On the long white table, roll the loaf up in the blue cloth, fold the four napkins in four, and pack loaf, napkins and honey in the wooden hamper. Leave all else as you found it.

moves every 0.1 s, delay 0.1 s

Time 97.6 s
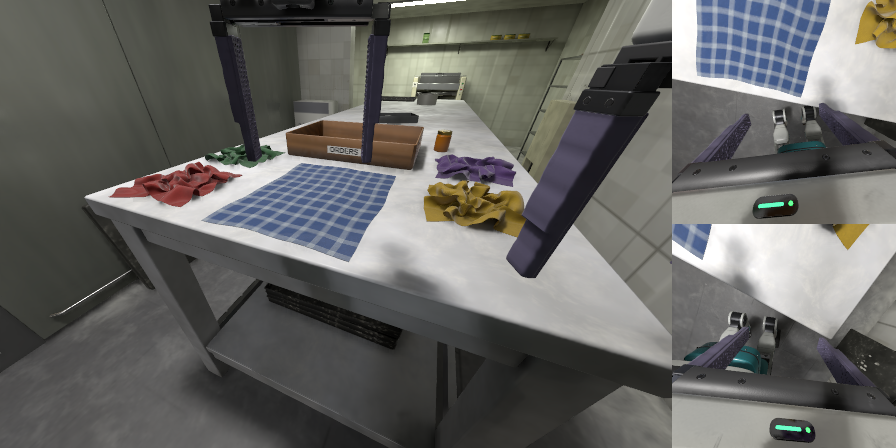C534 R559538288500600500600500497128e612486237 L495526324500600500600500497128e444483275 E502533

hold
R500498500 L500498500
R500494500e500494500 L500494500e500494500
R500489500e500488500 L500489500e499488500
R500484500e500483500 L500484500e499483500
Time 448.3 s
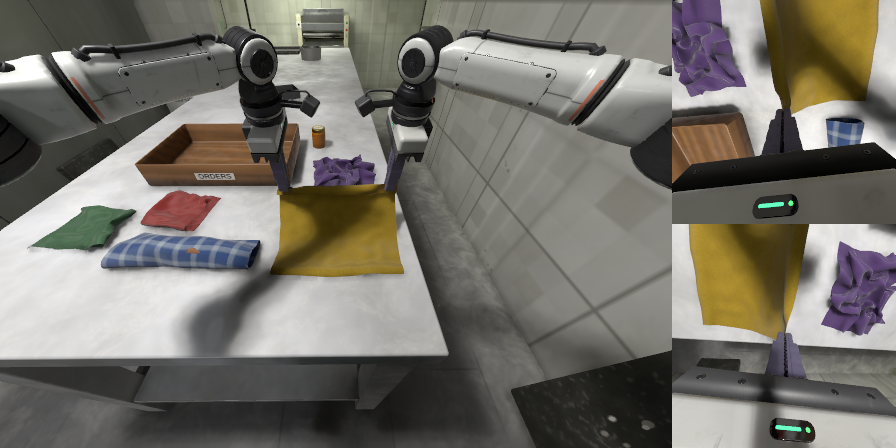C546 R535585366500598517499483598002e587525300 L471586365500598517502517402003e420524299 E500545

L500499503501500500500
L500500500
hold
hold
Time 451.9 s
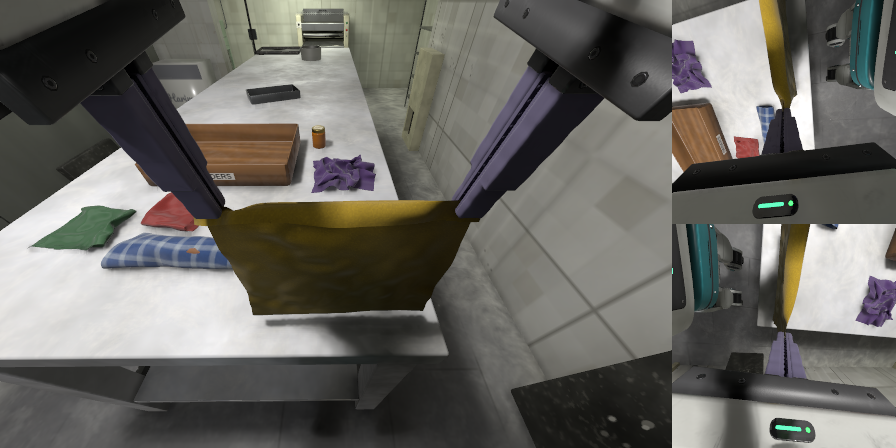C546 R536542295499598518499482598002e607499277 L472542294500598519502519402003e401497274 E500545

L500500500
hold
L500500500499501500500
hold
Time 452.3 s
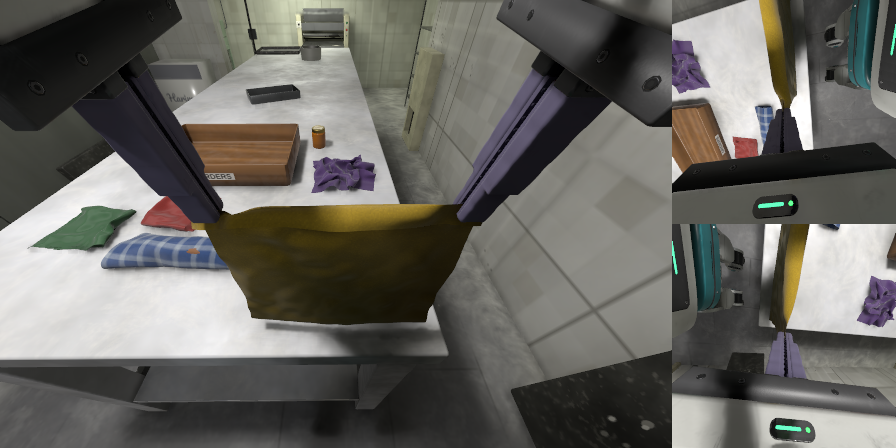C546 R536542294499598517499483598002e607499277 L472542293500598518501518402003e401497273 E500545

hold
hold
hold
hold
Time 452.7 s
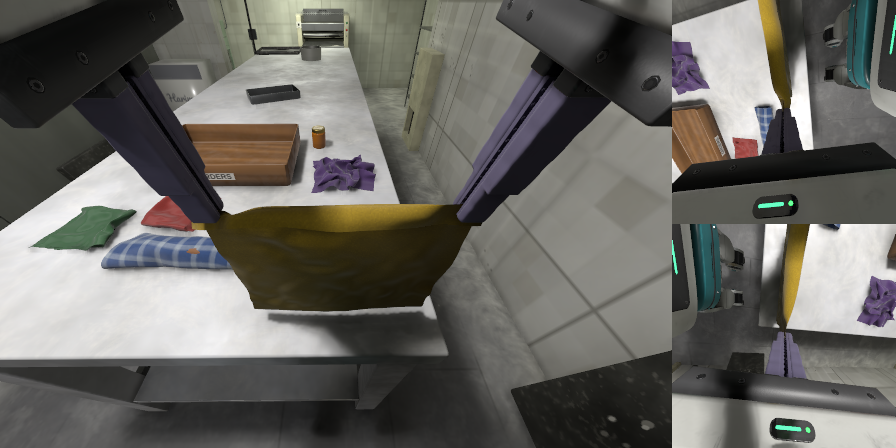C546 R536542294499599517499483599002e607499277 L472542293500599517501517401003e401497274 E500545

hold
hold
hold
hold
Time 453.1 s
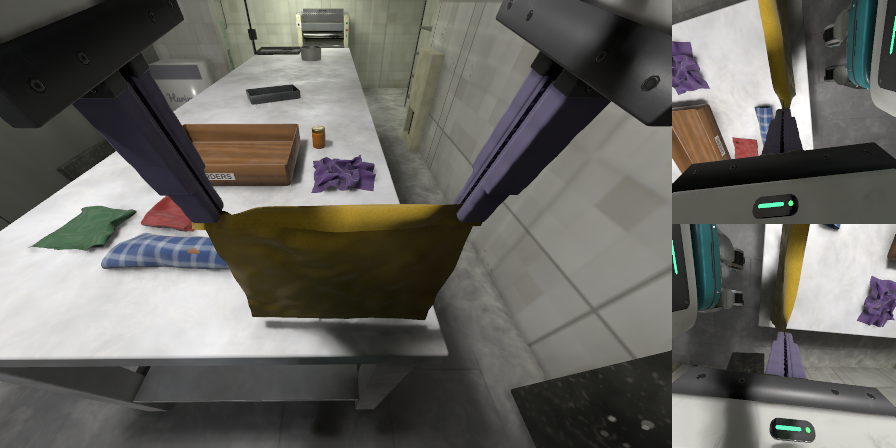C546 R536542294499599517499483599002e607499277 L472542293500599517501517401003e401497274 E500545

hold
hold
hold
hold
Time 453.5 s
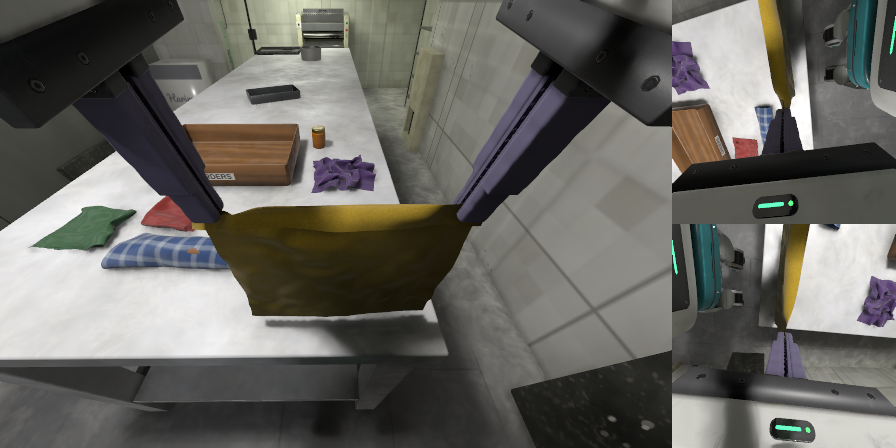C546 R536542294499599517499483599002e607499277 L472542293500599517501517402003e401497274 E500545

hold
hold
hold
hold
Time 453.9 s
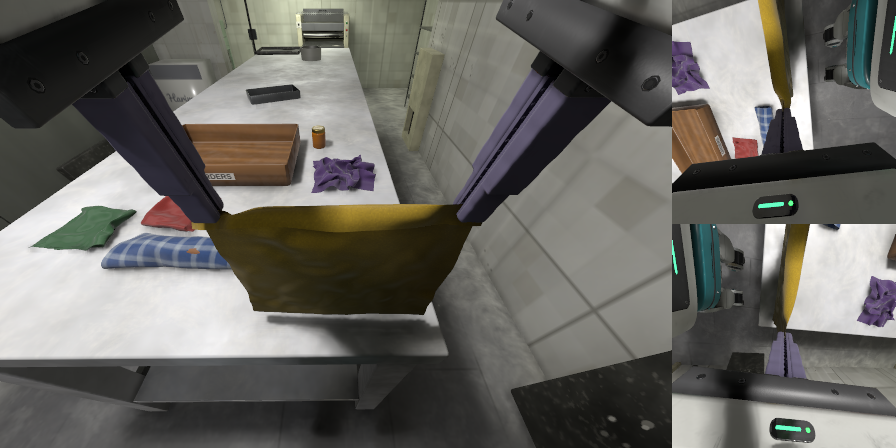C546 R536542294499599517499483599002e607499277 L472542293500599517501517402003e401497274 E500545

hold
hold
hold
hold
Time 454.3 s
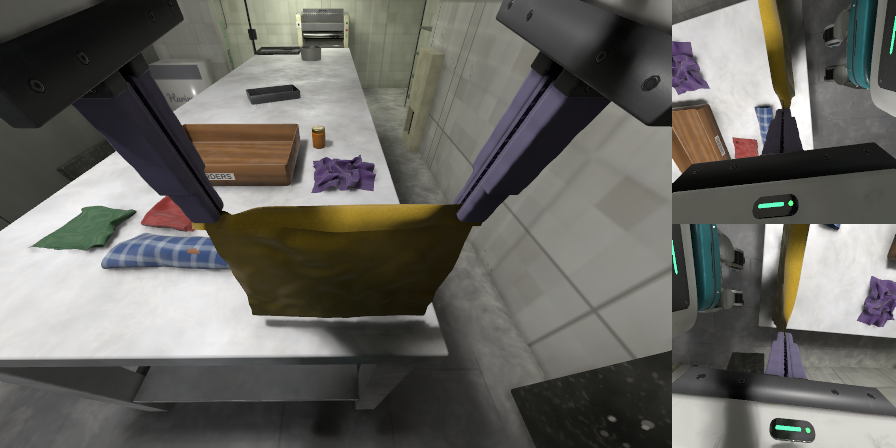C546 R536542294499599517499483598002e607499277 L472542293500598517501517402003e401497274 E500545

hold
hold
hold
hold
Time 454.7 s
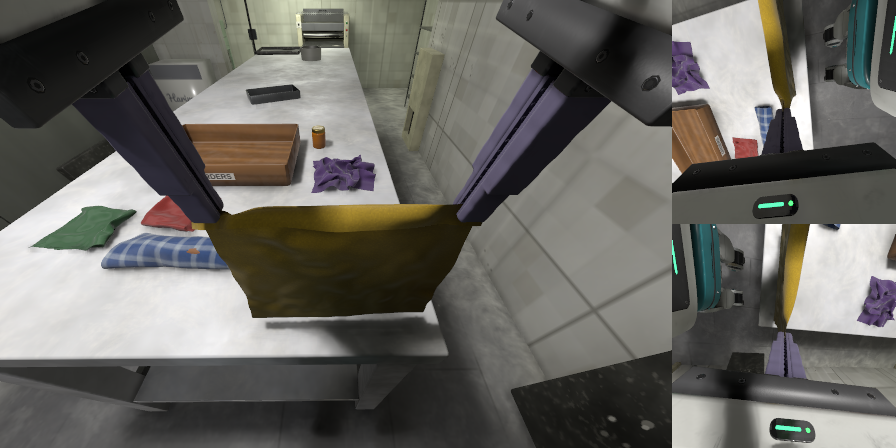C546 R536542294499599517499483599002e607499277 L472542293500599517501517402003e401497274 E500545

hold
hold
hold
hold
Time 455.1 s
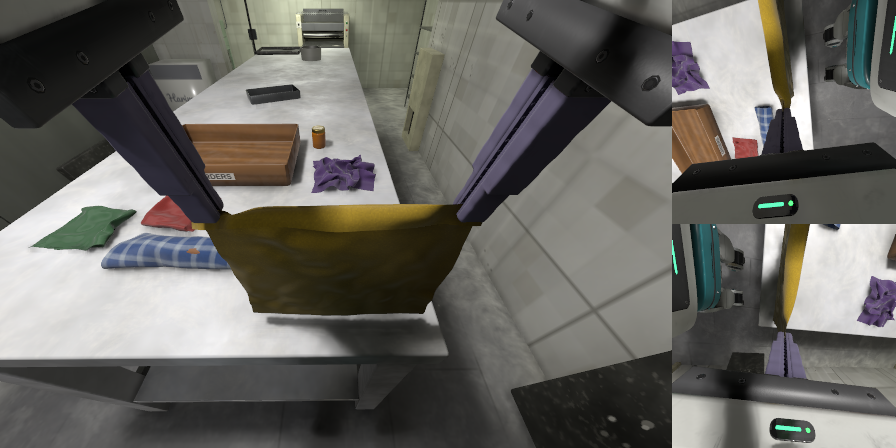C546 R536542294499599517499483599002e607499277 L472542293500599517501517402003e401497274 E500545

hold
hold
R499503491495500500500 L500502490495500500500
R499506481490500499500 L501505481490500500500
R500507478489500499500 L501507478488500500500
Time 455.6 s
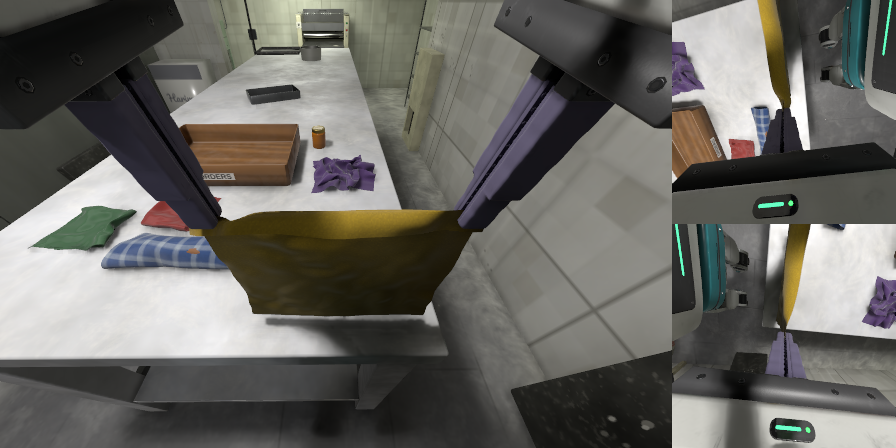C546 R535543291499599512499488599002e607499277 L472543290500599512501512401003e401497274 E500545

R500507478489500500500 L500507478488500500500
R500508478488500500500e501503501 L500508478488500500500
R500509479488500500500 L501509479488500500500
R500509480488500500500 L500510479488500500500
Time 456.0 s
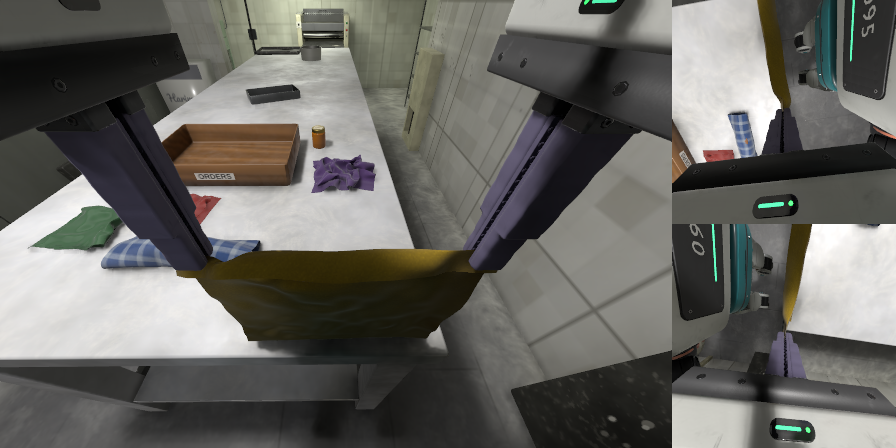C546 R535546282500600495498505600002e607500278 L472546281500600494501494400003e401499276 E500545

R500510481488500500500 L500510480488500500500e497506503
R500513484490500500500 L500513485490500500500e497505502
R500515489493500500500 L500515490493500500500e497508504
R500518494495500500500 L500517494495500500500e497510505
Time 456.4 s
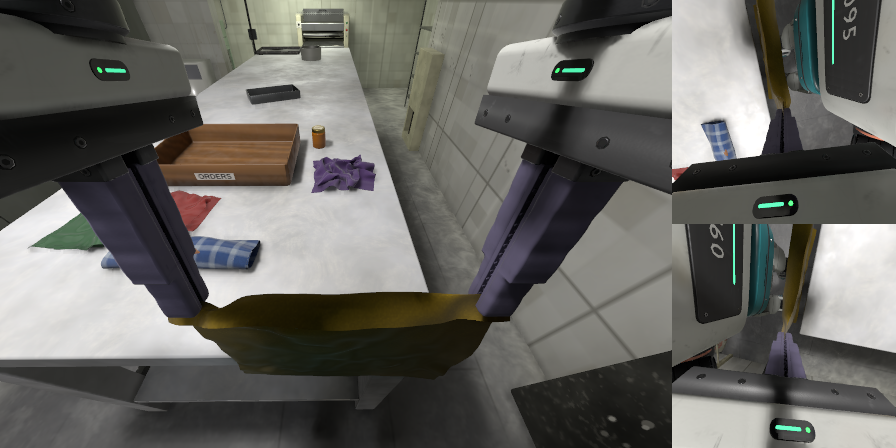C546 R536551274501598479499521598002e608504280 L473551273500598479501479402003e400502277 E500545

R500519497497500500500 L500519497497500500500
R500517500498500500500 L500518500498500500500
R500514504 L500515503
R500510511502500500500 L500509511502500499500
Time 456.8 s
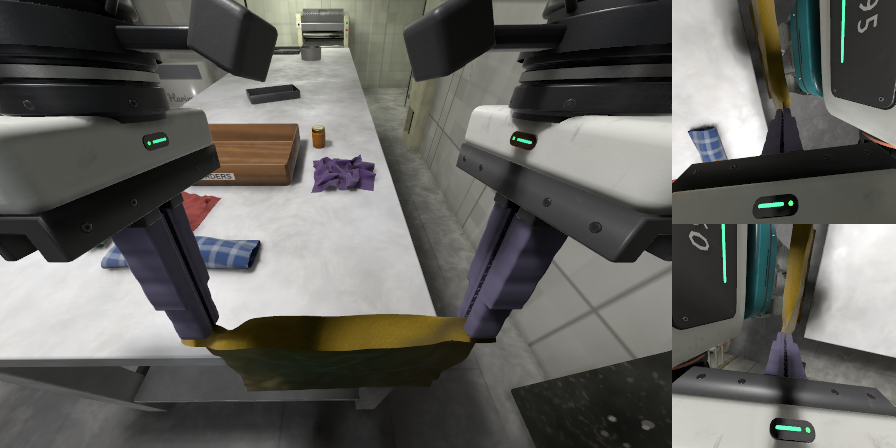C546 R535559273501597475499525597002e608508282 L472559272500597474501474403003e399506280 E500545

R500505519505500500500 L500504519505500500500
R500502521506500500500 L500502522506500500500
R500502521506500500500 L500502522506500500500
R500503522507500500500e500498499 L500504521507500500500e500498499
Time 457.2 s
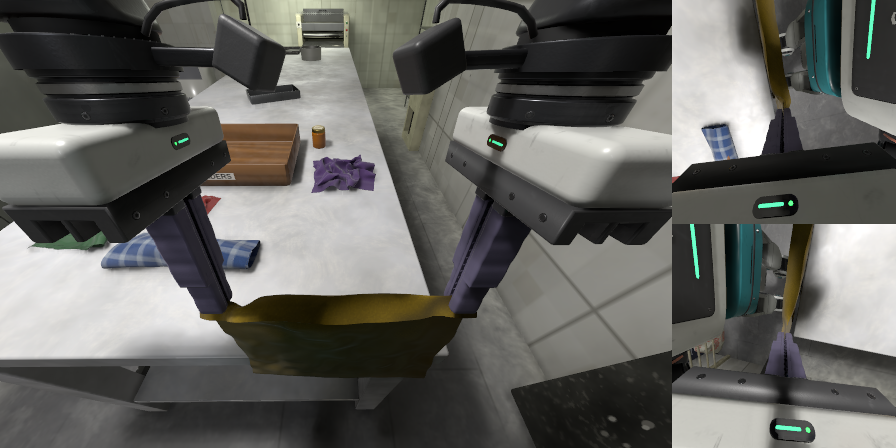C546 R535561281501598481499519598002e608509283 L472561280500598481501481402003e399508281 E500545

R500504521507500500500e500498499 L500505521507500500500
R500505521507500500500 L500504521507500500500
R500505521507500500500 L500505521507500500500
R500505521507500500500 L500505521507500500500
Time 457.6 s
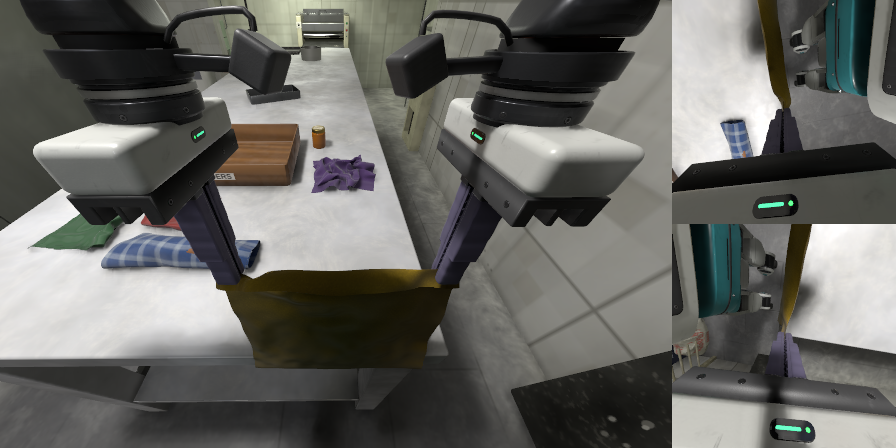C546 R535563291501600491499509600002e608509284 L472563290500600490501490400003e399508281 E500545

R500505521507500500500 L500505521507500500500
R500507520506500500500 L500507520506500500500
R500508519504500500500 L500508519505500500500
R500509518503500500500 L500509519504500500500
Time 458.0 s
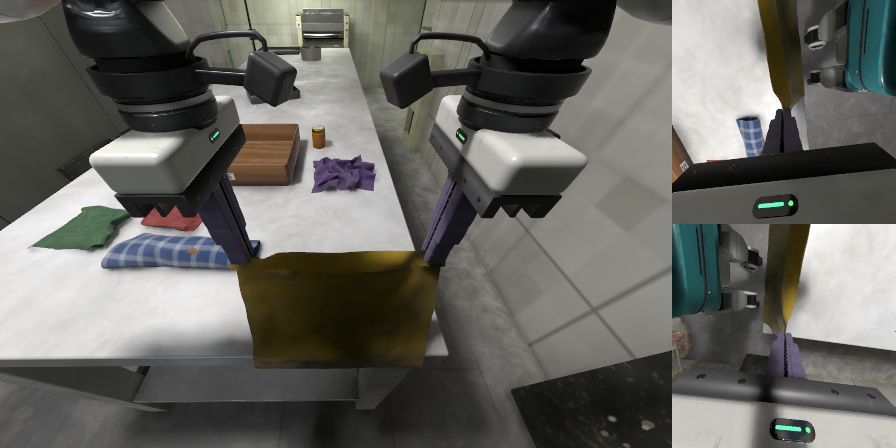C546 R535566300500600500499500600002e608511285 L472566299500600500501499400003e400509282 E500545

R500510518503500500500e500502501 L500510519503500500500
R500510518504500500500 L500510518503500500500e501503502
R500510518504500500500 L500510517504500500500e501502502
R500510517503500500500 L500510517504500500500e500503502
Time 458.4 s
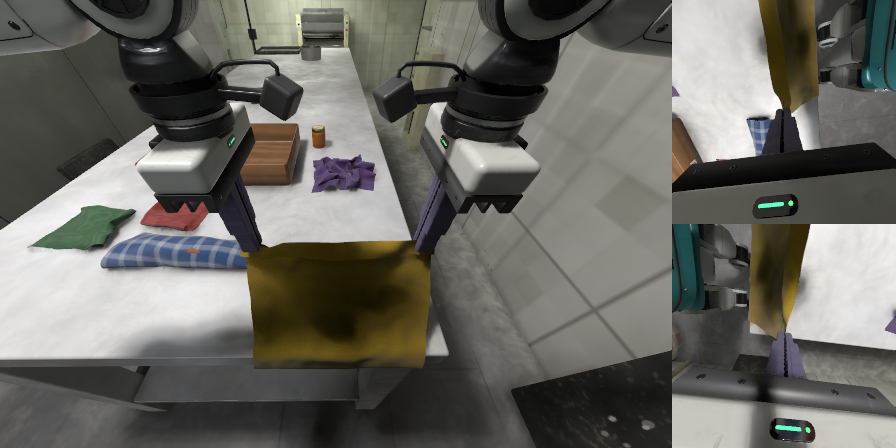C546 R535570308500600505499495600002e607512286 L472570307500600504501504400003e400511283 E500545

R500510518503500500500 L500510518503500500500
R500510518504500500500 L500510519503500500500
R500510518504500500500 L500510518503500500500
R500510518503500500500 L500510517504500500500
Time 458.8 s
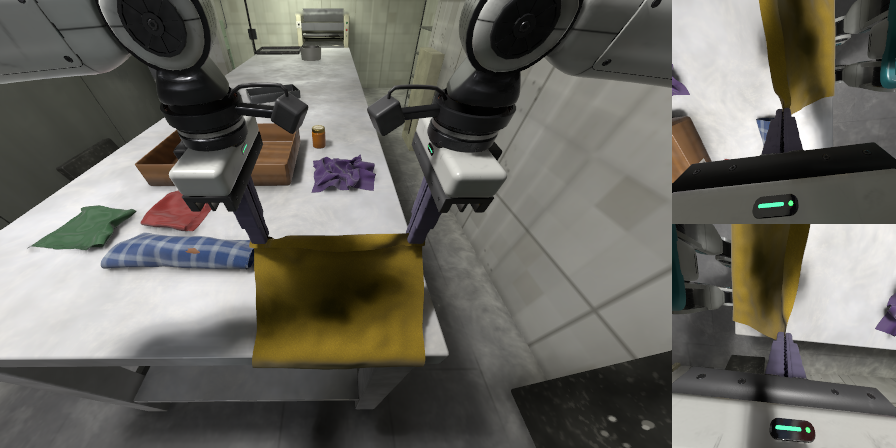C546 R535575315500600510499490600002e607515287 L472575315500600509501509400003e401513285 E500545

R501510518503500500500 L500510518504500500500
R501510518503500501500 L500510518503500500500
R500510518503500501500 L500510518503500500500
R500509518503500500500 L500509518503500500500
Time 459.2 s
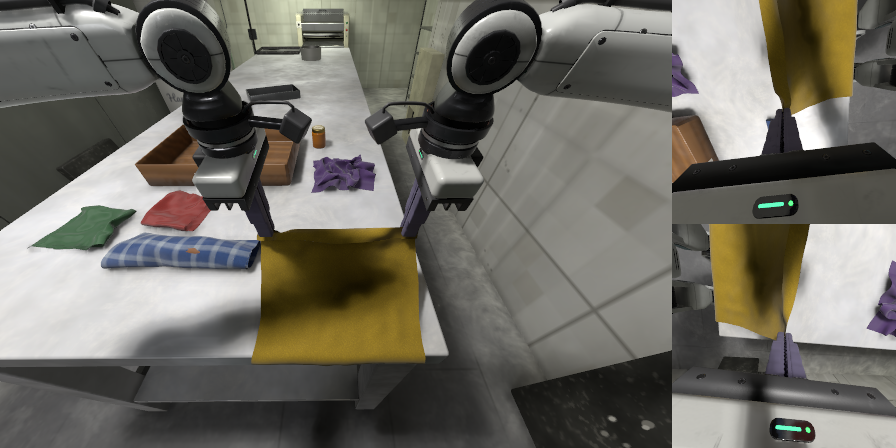C546 R535579324500599514499486599002e606517289 L472579322500599513501513401003e402516287 E500545

R500509517503500500500 L500509518503500500500
R500508518502500500500 L500508518
R500507518 L500507518e503502503
R500507519 L500506519e505501504
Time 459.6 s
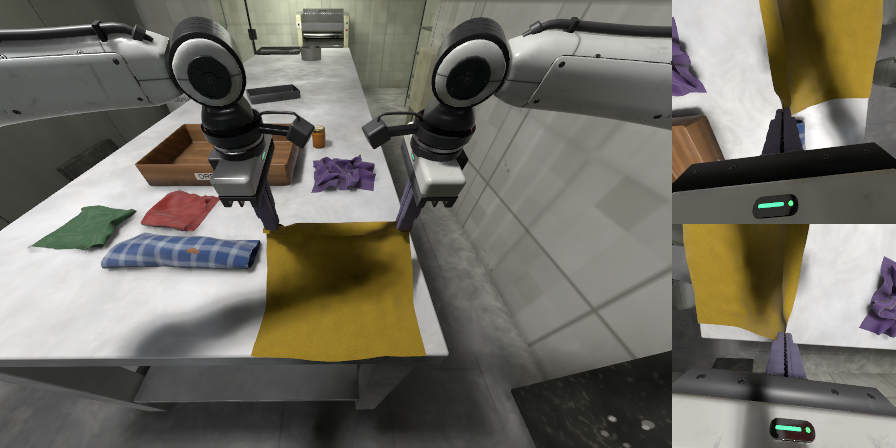C546 R535583331500599516499484599002e605520291 L472583331500599516501516401003e403519289 E500545

R500506519 L500506519e505502504
R500506519 L500507518
R500507518 L500507518
R500507519e493501504 L500506519
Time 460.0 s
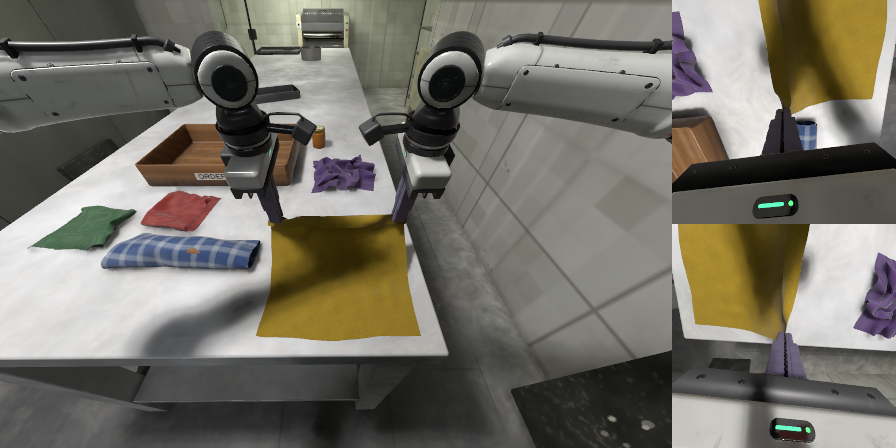C546 R535586340500599516499484599002e602522293 L472586339500599516501516401003e406520291 E500545

R500506517 L500506518
R500503511 L500504510
L500501503
R500500500501500500500
